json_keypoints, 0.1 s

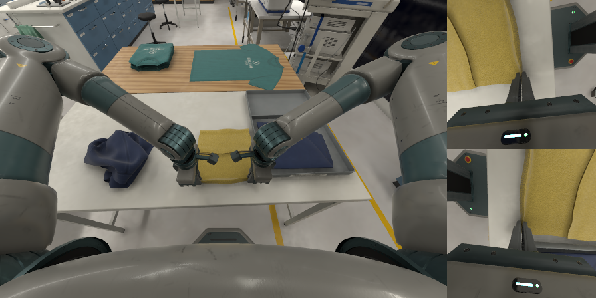R 373 -108 835, 5 5 -100, 100 0 5, 4. L 364 100 835, 4 -6 -100, -100 1 -4, 4. Base. Head 0 54. Camera 127 0 1384, 58 0 -82, 0 -100 0
{"right": {"points": [367.0, -113.6, 955.1, 360.3, -107.7, 834.8, 384.7, -107.7, 836.0]}, "left": {"points": [359.0, 106.4, 955.0, 352.0, 99.9, 834.8, 376.2, 99.7, 835.9]}, "base": [0.0, 0.0, 0.000], "head": [0.000, 0.951]}

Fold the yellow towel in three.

{"right": {"points": [369.3, -113.7, 960.5, 363.7, -107.8, 840.3, 383.7, -107.7, 841.0]}, "left": {"points": [362.4, 106.4, 960.4, 356.3, 99.9, 840.3, 376.3, 99.7, 840.9]}, "base": [0.1, 0.2, 0.000]}
